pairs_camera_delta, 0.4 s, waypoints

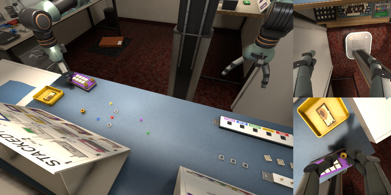R -367 -106 670, 3 67 74, -60 -59 55, 20, tips 0 -19 146, 12 18 146, -12 18 146. L 402 -83 605, 3 66 75, -87 -35 34, 126, tips 0 75 145, 12 -74 147, -12 -74 147. Base. Camera 471, -3 -67 -75

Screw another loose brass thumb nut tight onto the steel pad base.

R: position x=+2 y=-3 z=+1 rotation rx=-1.7 ry=-35.1 rz=-39.4 grip=+1 thumb thumb_x=+0 thumb_y=+0 thumb_z=+0 index index_x=+0 index_y=+0 index_z=+0 middle middle_x=+0 middle_y=+0 middle_z=+0 | L: position x=+0 y=+0 z=+0 | base forward=+0 left=+0 turn_left=+0.0
